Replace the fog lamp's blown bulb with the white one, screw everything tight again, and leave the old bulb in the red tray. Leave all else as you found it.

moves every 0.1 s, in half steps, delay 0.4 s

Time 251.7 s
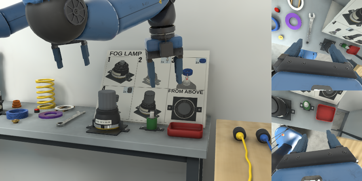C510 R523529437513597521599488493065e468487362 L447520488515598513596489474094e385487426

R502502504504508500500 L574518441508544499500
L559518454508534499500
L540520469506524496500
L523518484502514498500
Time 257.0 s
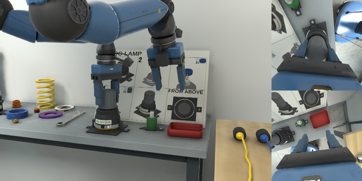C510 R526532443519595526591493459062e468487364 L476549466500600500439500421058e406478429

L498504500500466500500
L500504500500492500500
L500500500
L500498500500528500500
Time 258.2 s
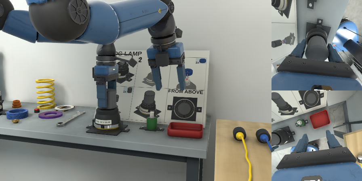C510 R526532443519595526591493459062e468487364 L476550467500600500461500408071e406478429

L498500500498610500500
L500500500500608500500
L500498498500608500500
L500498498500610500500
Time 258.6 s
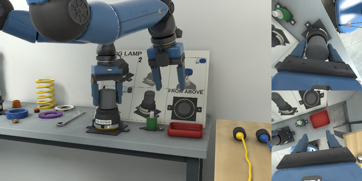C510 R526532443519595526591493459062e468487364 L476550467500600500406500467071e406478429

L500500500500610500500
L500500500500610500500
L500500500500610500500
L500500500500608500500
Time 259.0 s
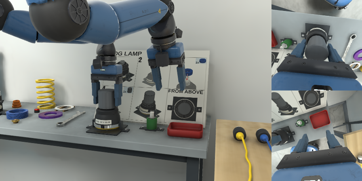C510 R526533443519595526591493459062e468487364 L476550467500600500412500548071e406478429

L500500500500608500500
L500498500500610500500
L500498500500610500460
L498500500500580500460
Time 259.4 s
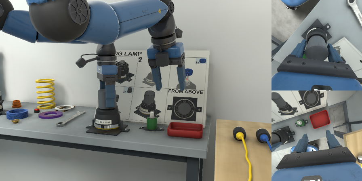C510 R526532443519595526591493459062e468487364 L476550467500600500487500599071e406478429

L498500500500536500460
hold
hold
L502500500500500500460
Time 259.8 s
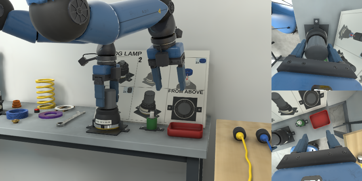C510 R526532443519595526591493459062e468487364 L476550467500600500556500583071e406478429

L502500500500500500490
L502500500500498500490
L500500500500498500490
hold
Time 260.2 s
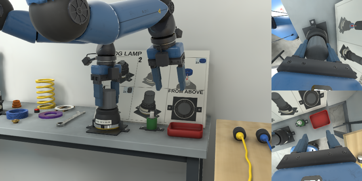C510 R526532443519595526591493459062e468487364 L475550467500600500569500573059e406478429

hold
hold
hold
L500500500500454500500
L500498500500408500500
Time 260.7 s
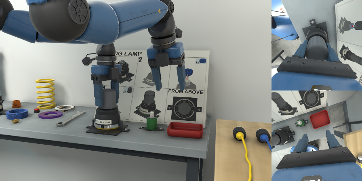C510 R526532443519595526591493459062e468487364 L475550467500600500568500573059e406478429

L500498500500392500500
L500498500500392500500
L500498498500390500500
L500498498500390500500
L500498498500390500500
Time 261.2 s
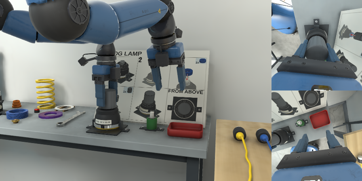C510 R526532443519595526591493459062e468487364 L475550467500600500540500592059e406478429

L500498498500390500500
L500498498500390500500
L500498498500392500500
L500498500500392500500
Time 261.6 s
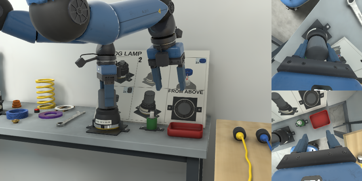C510 R526533443519595526591493459062e468487364 L475549466500600500459500591059e406479429

L500498500500390500500
L500498500500390502500
L500498500500390502500
L500496500500390500500
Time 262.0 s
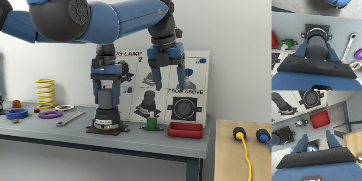C510 R526533443519595526591493459062e468487364 L476549466500600500405500531059e406479429

L500496500500390500500
L500494500500390502500
L500494500500390500500
L500492500500392500500
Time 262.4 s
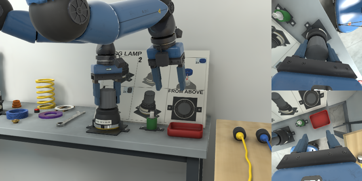C510 R526532443519595526591493459062e468487364 L476549466500600500413500450059e406479429

L500492500500400500500
L500492500500436500500
L500492500
hold
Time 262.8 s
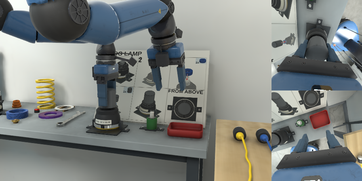C510 R526533443519595526591493459062e468487364 L476549467500600500489500401059e406479429

hold
R485498507500498500500 L498484498
R467498516498492500500 L498468500
R440498526498484500500 L492448501500498500500
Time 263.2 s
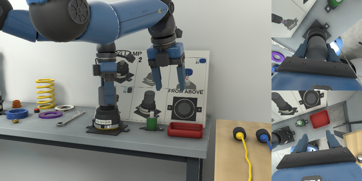C510 R526532443519595526591493459062e468487364 L476547467500600500527500404059e406479429

R419496536498480502500 L482438505502496498500
R407494543496476502500 L457448511509492493500
R400494547498474500500 L431468517513488489500
R398494547498474502500 L410486524515484485500
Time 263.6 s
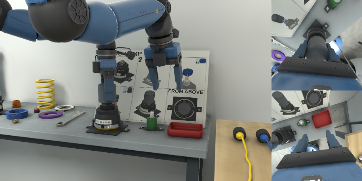C510 R523532445518595526592493462062e467487364 L476544467500600500527500404059e405479429

R398496547498474502500 L400496527517482481500
R402496545498474502500 L394500528520480479500
R411498542500476502500 L396500529520476479500
R431506533500482502500 L400500527516476479500
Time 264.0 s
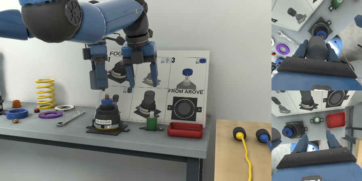C510 R503532454513595527597492479062e463487366 L467533469505600506533504406059e395484425

R454512521500488502500 L410498524514478479500
R477512510 L433498517511482483500
R494512502 L457500511507488490500
L482500505502494496500
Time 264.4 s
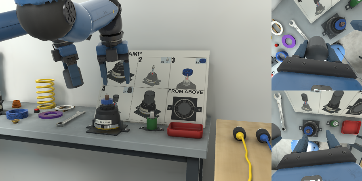C510 R482531464507596527600493498062e460486371 L444532475519596521548510413059e372490413

R502502500 L496500502
hold
hold
R500506500492500501500
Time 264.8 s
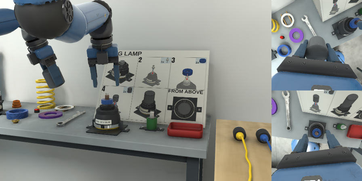C510 R475534467505596527600494503062e459486372 L428532479527591532561509421059e360490401

R500514498482500503500
R500524500472500504500
R500532500466498506496
R500540500471498506500
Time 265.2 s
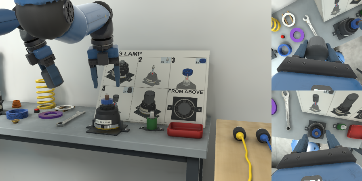C510 R476534467505596527600494503062e459486372 L428532480527591532561509422059e360490401

R500544500484500503494
R500540498
R500528498498500500460
R500514498500500500460
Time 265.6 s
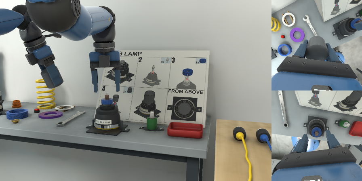C510 R476539467502600508600498505062e461481383 L428532479527591532561509422059e360490401

R500504500500500500460
R500502500500500500490 L500500500
R500502500500494500490
R500502500500458500490
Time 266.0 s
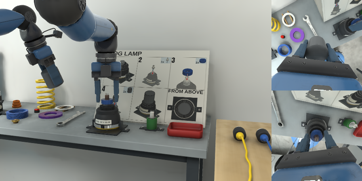C510 R476548467500600500600500505042e462478389 L428532480527591532561509421059e360490401

R500502500500418500500
R500502500500400500500
R500500500500396500500
R500500500500396500500
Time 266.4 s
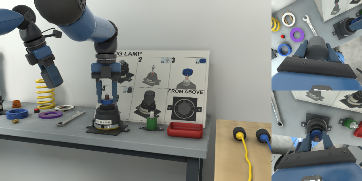C510 R476548467500600500600500506038e462478389 L428532479527591532561509422059e360490401

R500500500500398500500
R500500500500398500500
R500500500500398500500
R500500500500398500500
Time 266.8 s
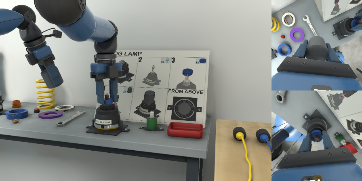C510 R476548467500600500573500568038e461478389 L428532479527591532561509422059e360490401

R500500500500398500500
R500500500500396500500
R500500500500398500500
R500500500500398500500
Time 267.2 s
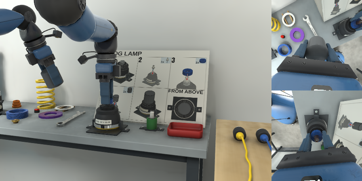C510 R476548467500600500504500600038e461478388 L428532479527591532561509422059e360490401

R500500500500398500500
R500500500500398500500
R500500500500398498500
R500500500500398498500
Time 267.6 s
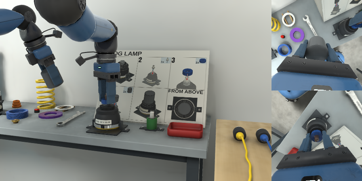C510 R476548467500600500433500574038e462478388 L428532479527591532561509422059e360490401

R500500500500396498500
R502500500500396498500
R502500500500398498500
R502500500500398498500
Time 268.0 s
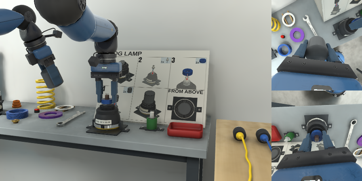C510 R476548467500600500400500506038e462478388 L428532479527591532561509422059e360490401

R500500500500398498500
R500500500500398500500
R500500500500398500500
R502500500500398500500
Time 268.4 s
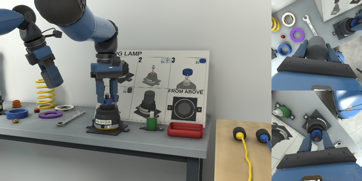C510 R476548467500600500425500433038e462478389 L428532479527591532561509422059e360490401

R502500500500398500500
R502500500500398500500
R500500500500398500500
R500502500500398500500
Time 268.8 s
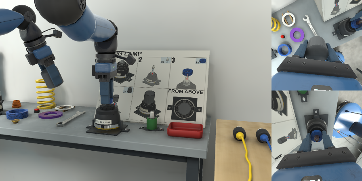C510 R476548467500600500494500400038e462478389 L428532479527591532561509422059e360490401

R502502500500404500512
R502502500500440500500
hold
hold
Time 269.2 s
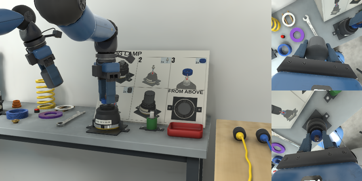C510 R476548467500600500565500424038e462478389 L428532479527591532561509422059e360490401

hold
hold
R498498500500508500500
R498498500500546500500
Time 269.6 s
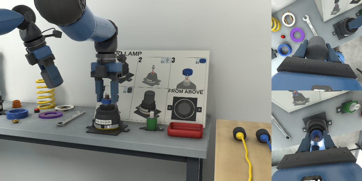C510 R476548467500600500592500461050e462478389 L428532479527591532561509422059e360490401

R498500500500586500500
R500500500500606500500
R500500500500610500500
R500500500500610500500
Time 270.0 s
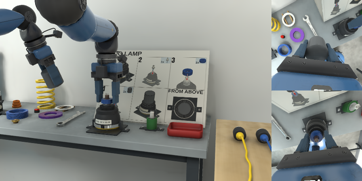C510 R476548467500600500591500459050e462478389 L428532479527591532561509421059e360490401

R500500498500610500500
R500500498500608500500
R500498500500608500500
R500498500500610500500
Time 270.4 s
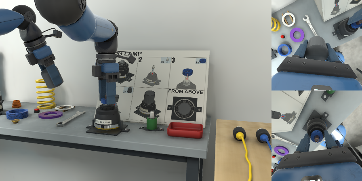C510 R476548467500600500540500408050e462478389 L428532479527591532561509422059e360490401

R500500500500610500500
R500500500500610500500
R500500500500610500500
R500498500500610500500
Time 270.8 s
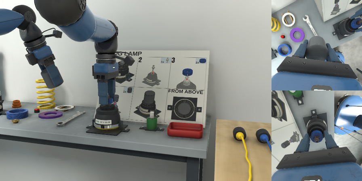C510 R476548467500600500459500409050e462478388 L428532479527591532561509422059e360490401

R500500500500608500500
R500500500500608500500
R500500500500610500500
R500498500500610500500
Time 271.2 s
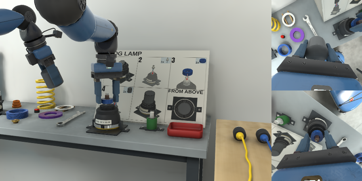C510 R476548467500600500405500469050e462478388 L428532479527591532561509422059e360490401

R500498500500602500460
R500500500500564500460
R500500498500522500460
hold
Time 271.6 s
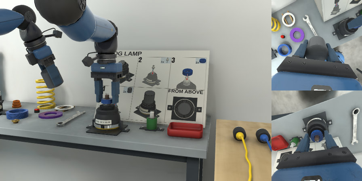C510 R476548467500600500413500550050e462478389 L428532479527591532561509422059e360490401

R500500500500500500462
hold
hold
hold
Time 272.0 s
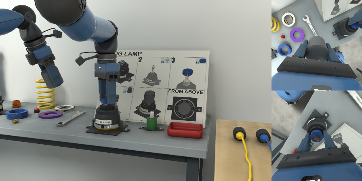C510 R476548467500600500447500585038e462478389 L428532479527591532561509422059e360490401

R500500500500452500500
R498500500500406500500
R498500500500392500500
R498500500500392500500
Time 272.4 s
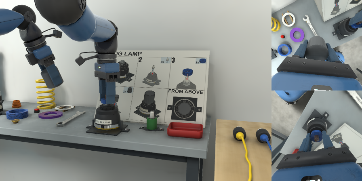C510 R476548467500600500447500585038e462478389 L428532479527591532561509422059e360490401

R498500500500390500500
R500500500500390500500
R500500500500390500500
R500500498500392500500
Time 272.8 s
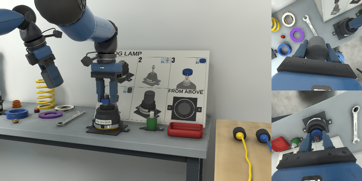C510 R476548467500600500406500535038e462478389 L428532479527591532561509421059e360490401

R500500498500392500500
R500500498500390500500
R500500498500390500500
R500500498500390500500
